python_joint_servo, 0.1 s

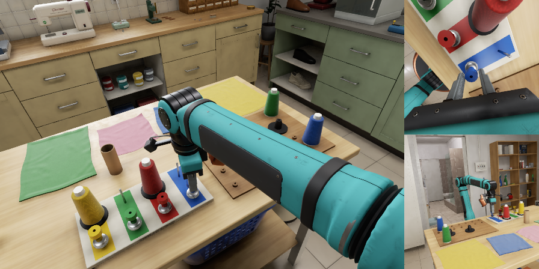R joints 8 -24 121 0 83 113, 411 -52 76, 0 0 -100, 86 -52 0, 33. Camera 68 211 579, 58 -53 -63, -71 -71 -6
arm.servo_j([0.147, -0.410, 2.105, 0.001, 1.450, 1.967])
arm.gripper.move(0.033)

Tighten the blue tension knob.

arm.servo_j([0.144, -0.412, 2.106, -0.002, 1.447, 1.403])
